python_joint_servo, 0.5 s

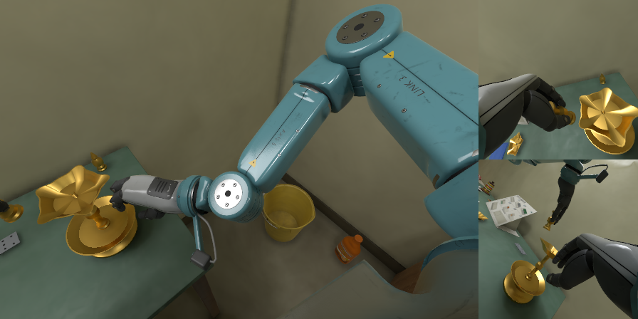R joints 103 26 -127 131 -18 -57 113, 420 42 189, 40 44 -81, 54 60 59, 24, tips 15 27 125, 21 66 125, 4 66 125. L joints 84 50 -64 130 52 -109 108, 477 216 274, 13 -19 -97, -78 -62 1, 20, tips 14 -25 124, 21 -57 125, 5 -63 125. Torso joints 300. Base. Head -28 49. Camera 140 -36 572, 58 -31 -75, -46 -89 0
right.servo_j([1.793, 0.452, -2.209, 2.284, -0.318, -0.991, 1.981])
right.gripper.move(0.024)
right.move_thumb(0.015, 0.027, 0.125)
right.move_index(0.021, 0.066, 0.125)
right.move_middle(0.004, 0.066, 0.125)
left.servo_j([1.458, 0.867, -1.125, 2.267, 0.910, -1.910, 1.893])
left.gripper.move(0.020)
left.move_thumb(0.014, -0.025, 0.124)
left.move_index(0.021, -0.057, 0.125)
left.move_middle(0.005, -0.063, 0.125)
torso.move(0.300)
base.move(0.000, 0.000, 0.000)
head.move(-0.483, 0.851)

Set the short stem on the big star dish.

right.servo_j([1.795, 0.453, -2.208, 2.287, -0.316, -0.991, 1.981])
left.servo_j([1.756, 0.665, -1.448, 2.026, 1.147, -2.018, 2.321])
left.gripper.move(0.005)
left.move_thumb(0.015, -0.042, 0.120)
left.move_index(0.021, -0.050, 0.122)
left.move_middle(0.005, -0.054, 0.121)
torso.move(0.299)
